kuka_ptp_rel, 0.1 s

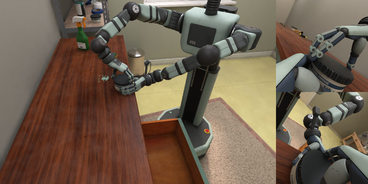R joints 115 23 20 55 -34 -81 -88, 555 -204 1019, -1 3 -100, -40 92 3, 81, tips 12 -12 103, 18 92 103, 4 89 105, -10 86 102. L joints 93 -13 47 82 -8 73 26, 554 -203 984, 52 -84 -14, -85 -51 -12, 78, tips 14 3 105, 17 -90 104, 4 -85 105, -9 -94 99. Torso joints 746. Camera 1081 308 1550, -60 -47 -65, -62 79 0

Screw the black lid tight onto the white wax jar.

R: PTP_REL {A1 4.52, A2 0.37, A3 -3.70, A4 7.20, A5 2.20, A6 9.28, A7 3.97}
R: GRIP(75.1)
R: SET_thumb({thumb_x -0.7, thumb_y 6.1, thumb_z 1.9})
R: SET_index({index_x 0.1, index_y -3.0, index_z 2.0})
R: SET_middle({middle_x 0.0, middle_y -1.2, middle_z 0.8})
R: SET_ring({ring_x -0.1, ring_y -1.8, ring_z -0.1})
L: GRIP(62.6)
